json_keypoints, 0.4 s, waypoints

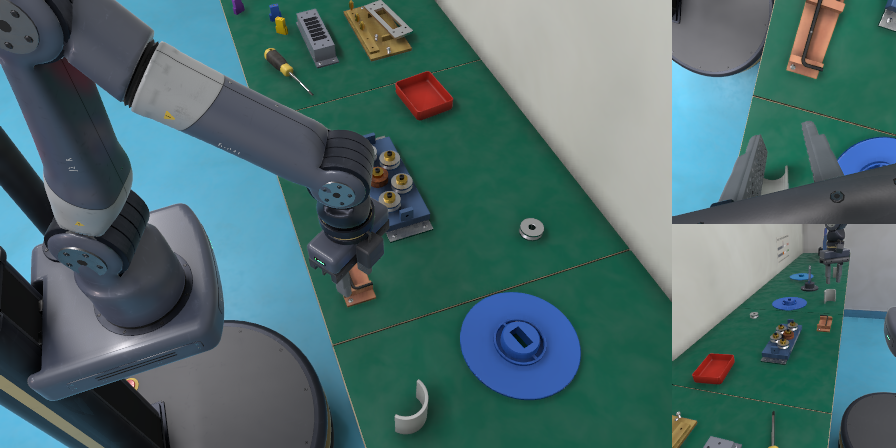R 382 -152 160, -1 0 -100, 85 53 0, 36. Base. Camera 290 -576 844, 11 60 -79, 95 -30 -10
{"arm": {"points": [382.5, -151.7, 280.4, 358.1, -166.6, 160.5, 405.7, -136.6, 160.3]}, "base": [0.0, 0.0, 0.000]}

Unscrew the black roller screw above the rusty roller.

{"arm": {"points": [433.9, -45.3, 270.1, 414.1, -44.0, 150.2, 452.4, -45.8, 150.0]}, "base": [-0.2, 0.2, 0.000]}
